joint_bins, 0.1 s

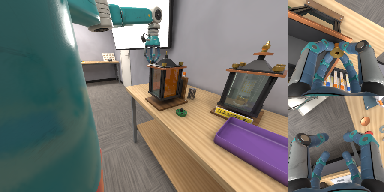R joints 80 99 -51 139 118 -94 138, 275 -328 1094, 0 -1 -100, 24 -97 1, 41, tips 0 -27 123, 27 0 123, 0 27 123, -27 0 123. L joints 68 76 -53 59 -92 100 153, 503 573 1031, -1 0 -100, -90 43 1, 17, tips 0 16 122, 13 0 122, 0 -15 122, -18 0 122. Torso joints 447. Base. Head 57 24. Camera 126 77 1074, 49 77 -41, 84 -54 0

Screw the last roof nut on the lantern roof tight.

128 128 128 128 128 128 128 83 128 128 128 128 128 128 128 128 128 128 128 128 128 128 128 129 128 128 89 4 128 129 129 128 128 128 128 127 129 128 128 128 128 128 128 128 128 128
